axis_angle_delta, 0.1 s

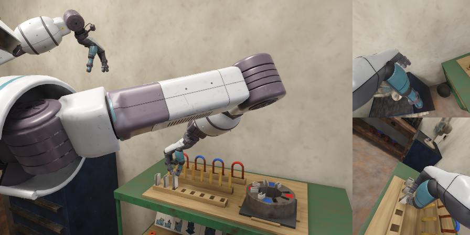R 648 -274 119, 0 0 -100, 30 95 0, 0, tips 22 43 153, 25 74 155, 9 53 89. L 772 180 591, 0 0 -100, -100 0 0, 119, tips 21 14 152, 30 -130 154, 6 -130 154. Base. Camera -310 -596 582, 93 30 -20, 30 -95 -3

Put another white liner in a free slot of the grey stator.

right position: -0.4 -4.3 2.8; rotation: 0.11 0.04 -0.99 9.9; gripper: 0.1; thumb: 0.1 0.8 -0.2; index: 0.1 -0.8 -0.2; middle: 0.0 0.0 -0.4
left position: -0.1 0.0 0.1; rotation: 0.47 -0.83 0.31 0.1
base: 0.0 0.0 0.0
